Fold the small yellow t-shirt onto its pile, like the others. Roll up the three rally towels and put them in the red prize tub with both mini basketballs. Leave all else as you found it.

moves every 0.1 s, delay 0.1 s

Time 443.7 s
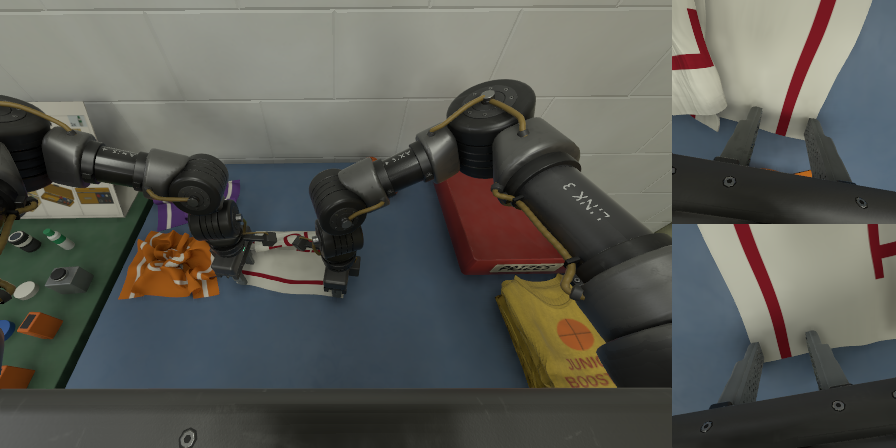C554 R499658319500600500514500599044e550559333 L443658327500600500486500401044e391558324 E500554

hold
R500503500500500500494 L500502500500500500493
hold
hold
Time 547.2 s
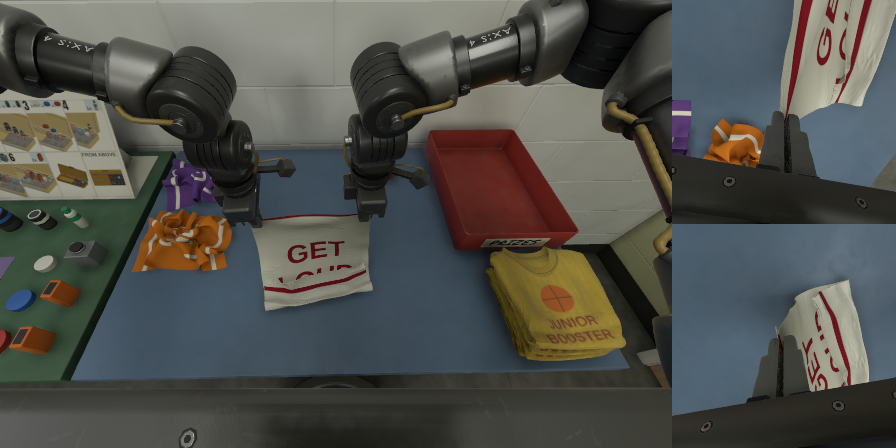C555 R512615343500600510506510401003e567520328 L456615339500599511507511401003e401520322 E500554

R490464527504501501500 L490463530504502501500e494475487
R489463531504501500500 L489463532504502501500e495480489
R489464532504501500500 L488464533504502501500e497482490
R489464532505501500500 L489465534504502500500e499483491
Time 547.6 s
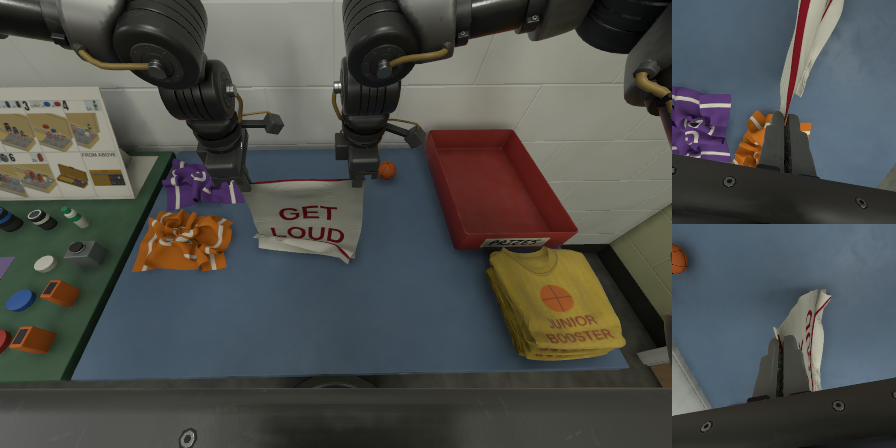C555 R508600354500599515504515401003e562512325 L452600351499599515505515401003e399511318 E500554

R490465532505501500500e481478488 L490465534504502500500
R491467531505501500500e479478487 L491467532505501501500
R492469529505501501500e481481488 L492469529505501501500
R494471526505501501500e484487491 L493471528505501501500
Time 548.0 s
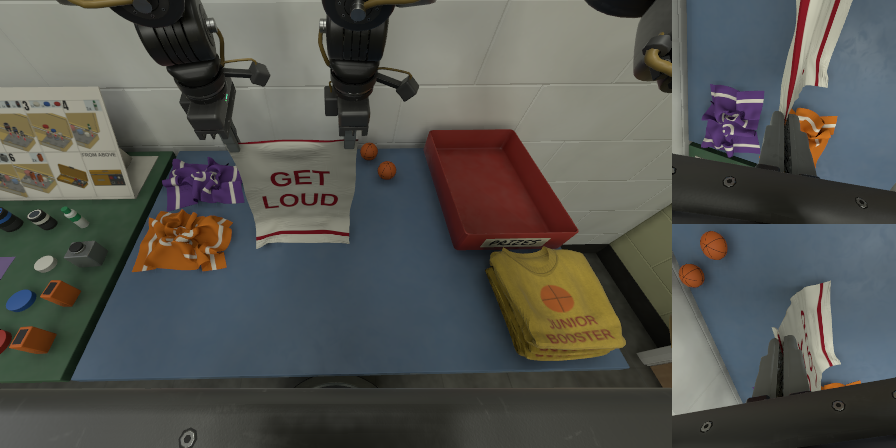C555 R504586367500598521503521402003e555504320 L448586365499598521503521402003e400505315 E500554

R495473524505500500500e486491493 L494474526505500500500
R496476522505500500500e486494494 L495476523505500500500
R497478520505500500500 L496478521505500500500
R497480519506500500500 L496479519505500501500
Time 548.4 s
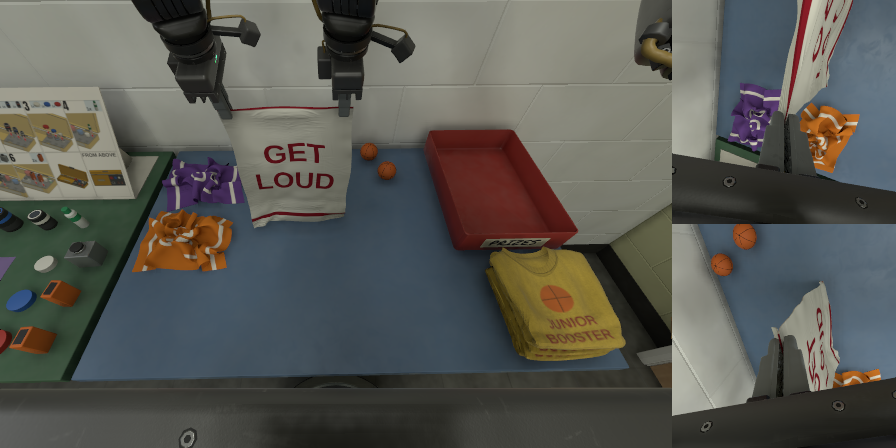C555 R502576376499596527502527404003e549501317 L446576375500596527502527404003e402501313 E500554

R498481517506500500500 L497481517506500501500
R499484515505500500500 L498484515505500500500
R499490509503500500500 L499490510504500500500
hold
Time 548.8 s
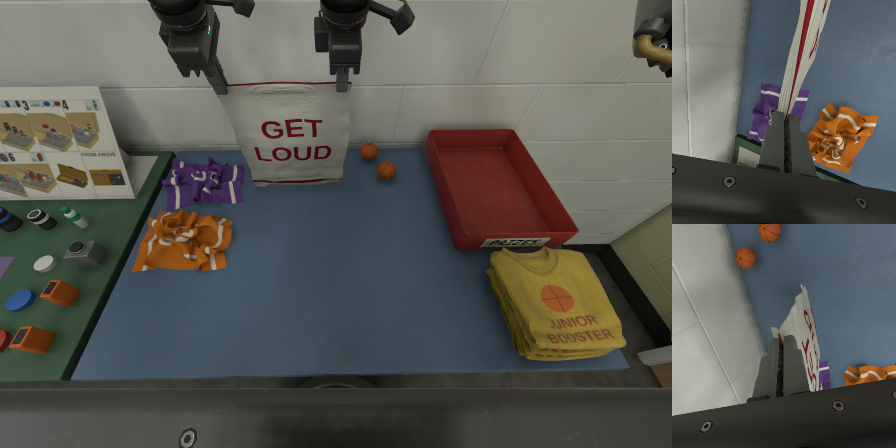C555 R501569383499594534502534406003e546499316 L445569381499594533502533406003e404499313 E500554

hold
R501500500 L500499500
hold
hold
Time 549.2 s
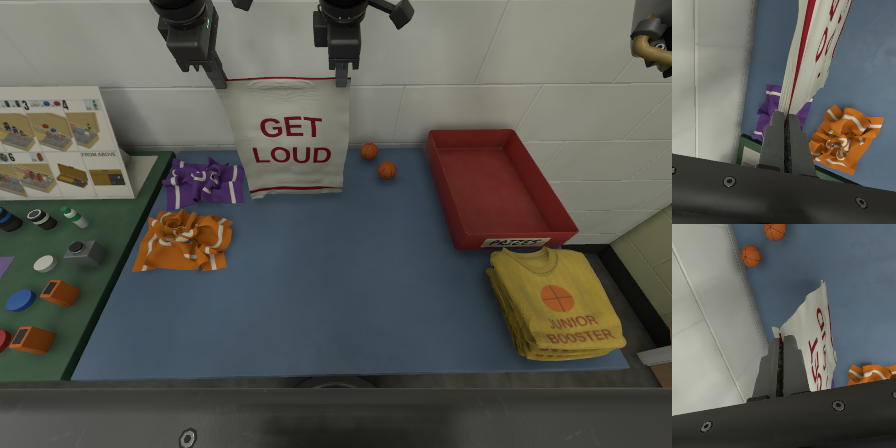C555 R501568383499594534503534406003e546499316 L444568382499594535502535406003e404499312 E500554

hold
hold
hold
hold
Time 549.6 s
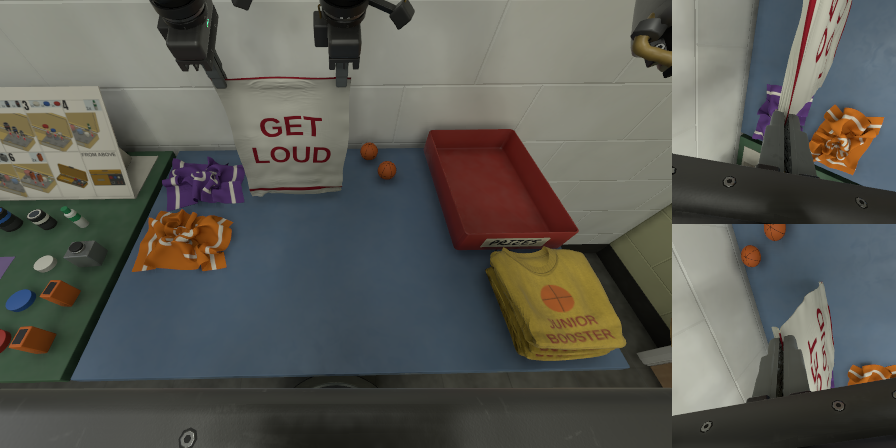C555 R501568383499594534503534406003e546499316 L445568382499594535502535406003e404499313 E500554

hold
hold
hold
hold
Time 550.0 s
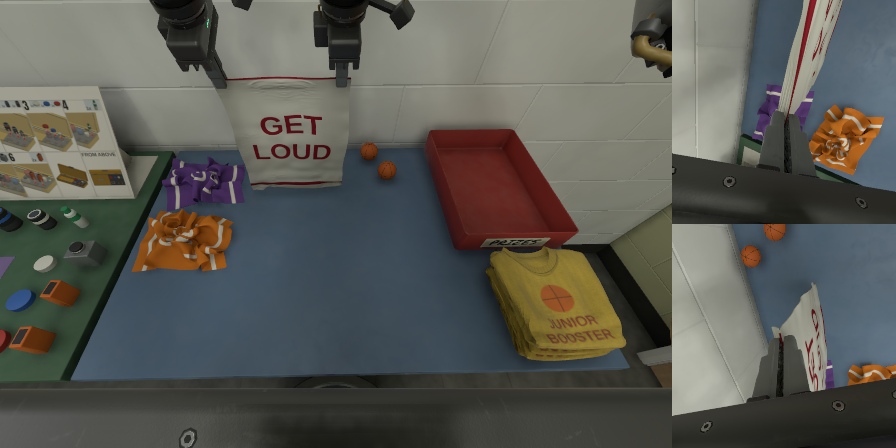C555 R501568383499594534502534406003e546499316 L444568382499594535502535406003e404499313 E500554

hold
hold
hold
hold
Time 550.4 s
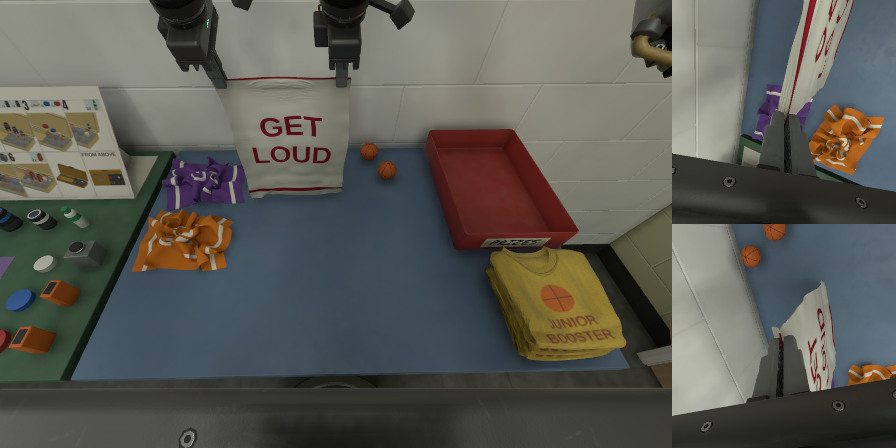C555 R501568383499594534502534406003e546499316 L444568382499594535502535406003e404499313 E500554

hold
hold
hold
hold
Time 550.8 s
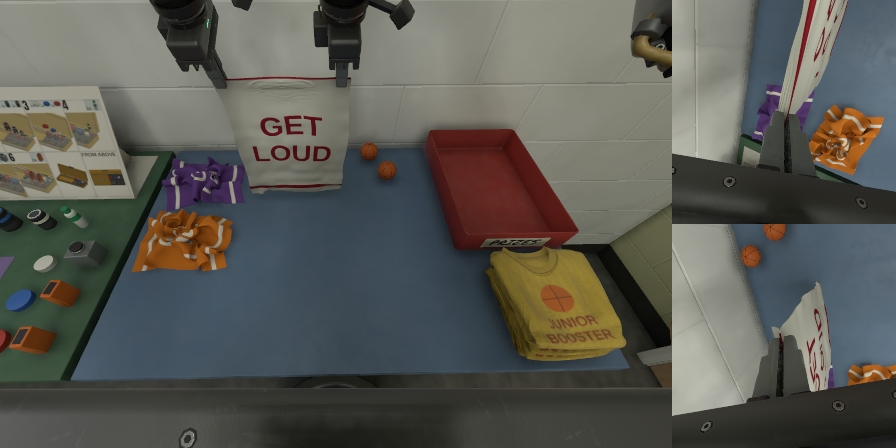C555 R501568383499594534502534406003e546499316 L444568382499594535502535406003e404499313 E500554

hold
hold
hold
hold
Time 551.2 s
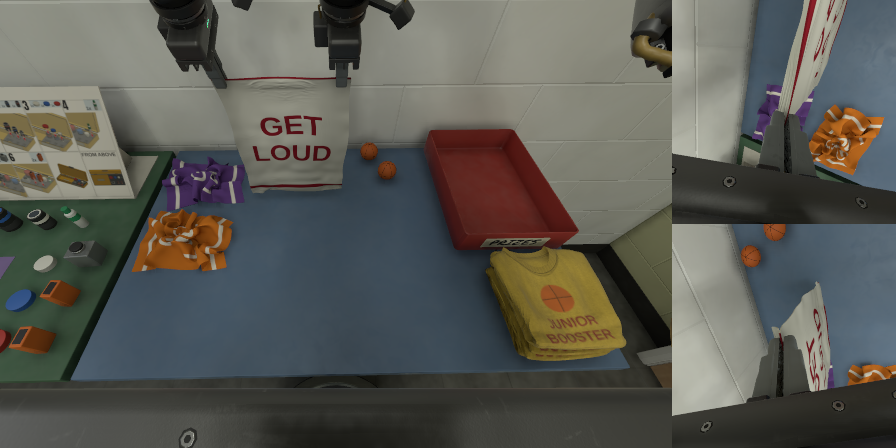C555 R501568383499594534502534406003e546499316 L444568382499594535502535406003e404499313 E500554

hold
hold
hold
R500505500499500500500 L500506499499500500500
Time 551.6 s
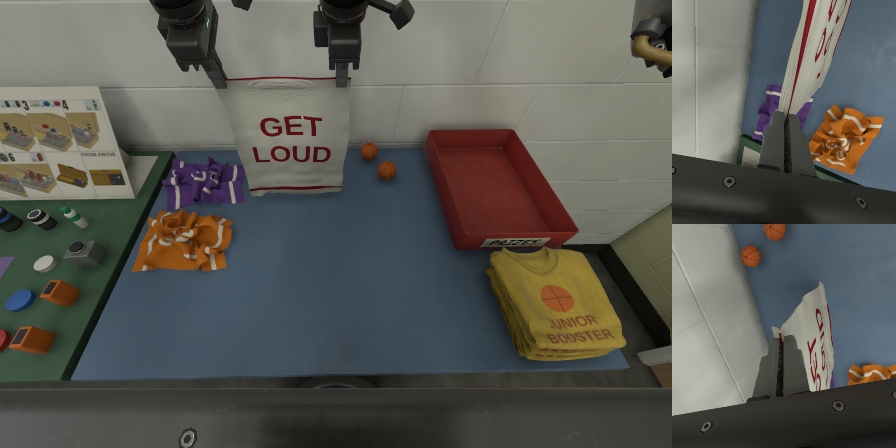C555 R501568383499594534502534406003e546499316 L444568382499594535502535406003e404499313 E500554

R500511499498500500500 L500511499497500500500
R500515499497500500500 L500515499496500500500
R501515498496500500500 L500515499496500500500
R501515494495500500500 L500516494495500500500
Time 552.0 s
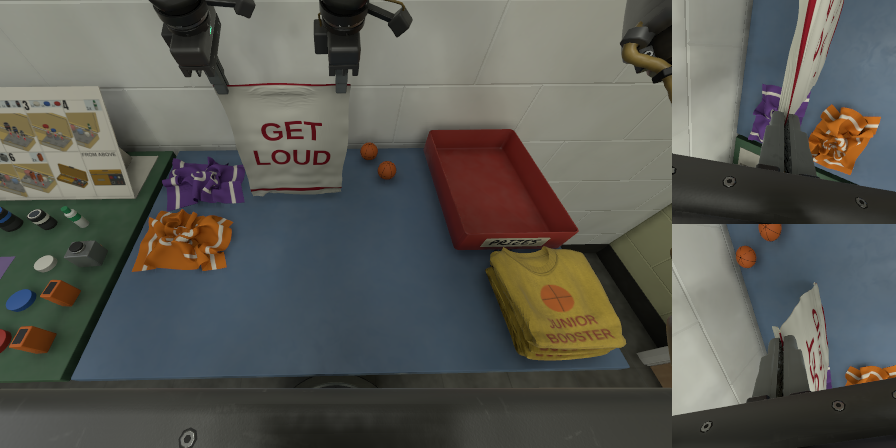C555 R501573383499595531502531405003e546502318 L445572381499595531502531405003e405501315 E500554

R501516489495500500500 L500516488495500500500
R500517483494500499500 L500517483494499500500
R501518479493500499500 L500518479493499500500
R501520478492500500500 L500520478492500500500e497502501
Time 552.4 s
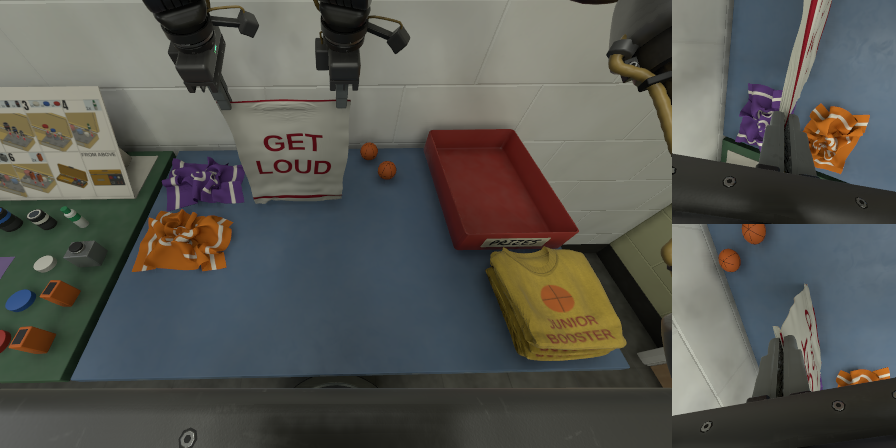C555 R501579378500597524503524403003e547504319 L445579377499597524503524403003e403504316 E500554

R501521478492500500500 L501521478492500500500e499499499
R501523477491500500500 L501523477491500500500e499502501
R501525475490500500500 L501524475490500500500e497508503
R501526474490500500500 L500526474490500499500e496511505
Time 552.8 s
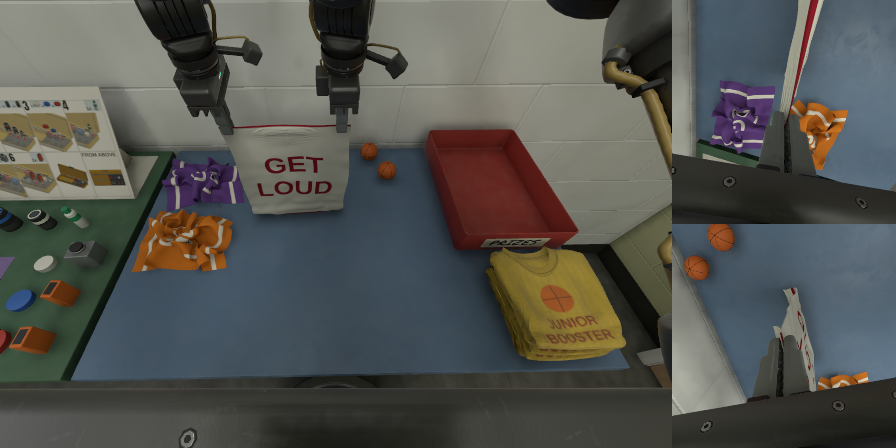C555 R501588369499599512503512401003e549508322 L445588368499599512503512401003e403506317 E500554

R501526474490500499500 L500526475490500499500e496513506
R501526475490500499500 L500526475490500500500
R501525475490501499500 L501525475490500500500
R501525475490500500500 L501526475490500500500
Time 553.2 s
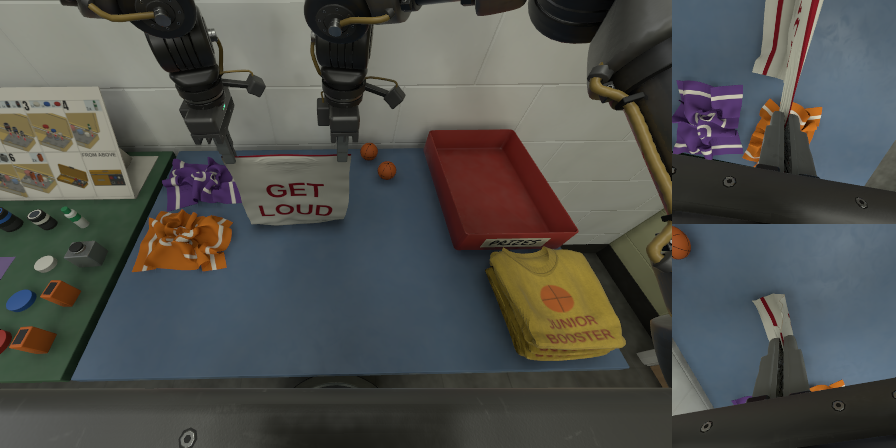C555 R501599359500600499503499400002e551514325 L445599358500600499503499400003e401511319 E500554

R501524475490500500500 L501525475491500500500
R501525475490500500500 L500524475491500500500
R501525475491500500500 L500524475490500500500
R501524476491500500500 L500524476490500499500
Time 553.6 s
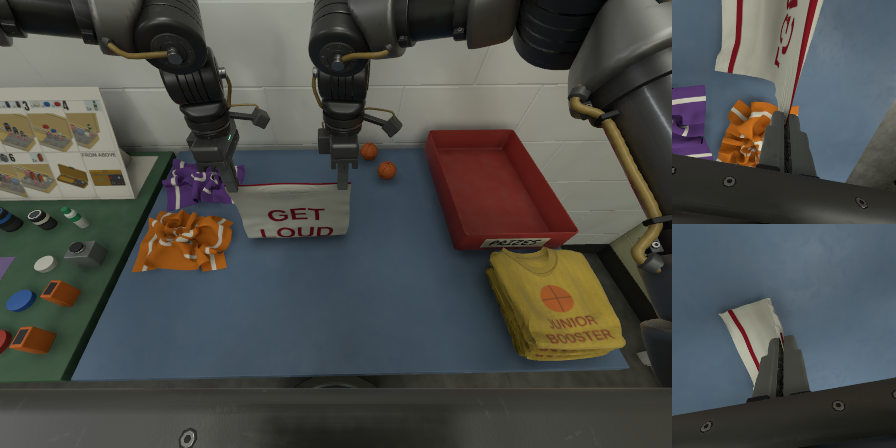C555 R502609349500599485502485401003e552521328 L445609348500599486503486401003e400518321 E500554

R501524476491500499500 L501525476491500499500
R501525475490500499500 L501525476491500500500
R501525475491500500500 L500524476491500500500
R501524476491500500500 L501524475491500500500
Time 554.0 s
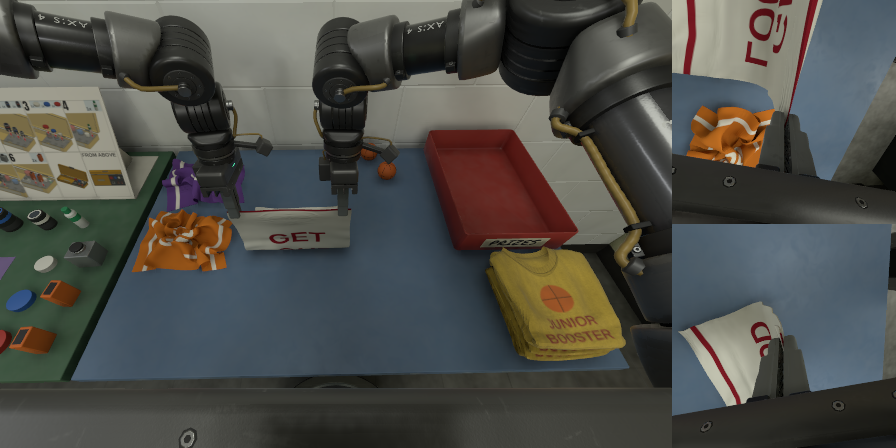C555 R502619339501596473502473404003e553530331 L446619338500596473503473404003e400526324 E500554

R501522477492500500500 L501523476492500500500
R501522476492500500500 L501523476492500500500
R501522476492500500500 L500522477492500500500
R501522476492500500500 L500521476492500499500
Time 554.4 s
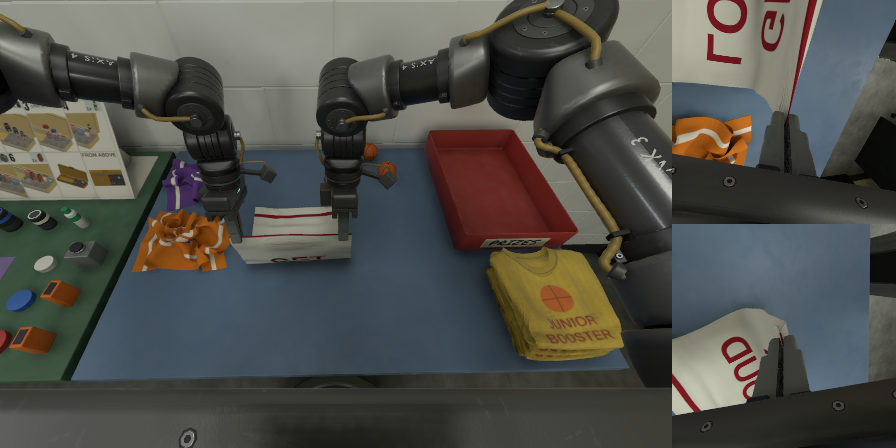C555 R502628330501593463502463407003e554538332 L446628328501593462503462407003e399534326 E500554

R501522476492500499500 L501521476492500499500
R501521476493500499500 L501521476493500500500
R501520476493500500500 L501521477493500500500
R501520477493500500500 L501520477494500500500
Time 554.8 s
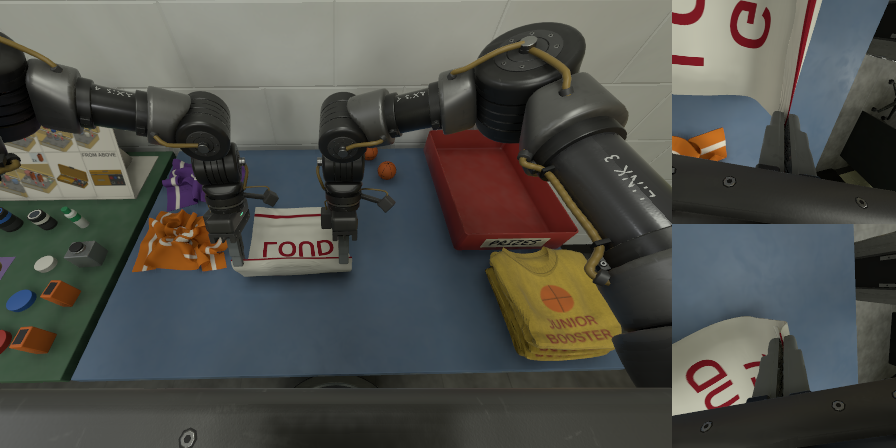C555 R502637320501588453502453412002e554547333 L446637319501588453502453412003e399542327 E500554

R501519478494500500500 L501519477494500500500
R500516479494500500500 L500516479494500500500
R500513480495500500500 L500514480495500500500
R501511481496500500500 L500511481496500500500
